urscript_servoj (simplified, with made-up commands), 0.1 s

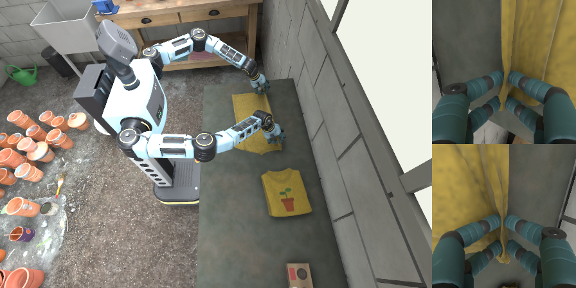R joints 83 8 -102 49 75 -55 43, 685 -63 846, 44 5 -89, 89 9 45, 0, tips 19 -10 128, 19 7 129, -19 9 129, -19 -8 129. L joints 86 43 -105 75 71 -52 48, 652 286 842, 45 5 -89, -89 -10 -46, 0, tips 18 11 129, 19 -6 128, -19 -8 129, -19 8 129. Torso joints 670. Base. Camera 471 -634 1805, -10 50 -86, 99 1 -11
right: servoj([1.4447, 0.1383, -1.7720, 0.8475, 1.3010, -0.9569, 0.7509])
right: rq_move(254)
right: set_thumb([0.019, -0.010, 0.128])
right: set_index([0.019, 0.007, 0.129])
right: set_middle([-0.019, 0.009, 0.129])
right: set_ring([-0.019, -0.008, 0.129])
left: servoj([1.4966, 0.7495, -1.8332, 1.3019, 1.2341, -0.9023, 0.8396])
left: rq_move(255)
left: set_thumb([0.018, 0.011, 0.129])
left: set_index([0.019, -0.006, 0.128])
left: set_middle([-0.019, -0.008, 0.129])
left: set_ring([-0.019, 0.008, 0.129])
set_torso([0.670])
set_base([0.000, 0.000, 0.0000])

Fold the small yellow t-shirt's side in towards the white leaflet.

right: servoj([1.4139, 0.0889, -1.7592, 0.7385, 1.3112, -0.9176, 0.6753])
right: rq_move(255)
right: set_thumb([0.019, 0.013, 0.115])
right: set_index([0.019, -0.026, 0.103])
right: set_middle([-0.019, -0.026, 0.103])
right: set_ring([-0.019, 0.026, 0.103])
left: servoj([1.4822, 0.7364, -1.8363, 1.2813, 1.2118, -0.8830, 0.8658])
left: set_thumb([0.019, -0.013, 0.115])
left: set_index([0.019, 0.027, 0.102])
left: set_middle([-0.019, 0.027, 0.103])
left: set_ring([-0.019, -0.027, 0.102])
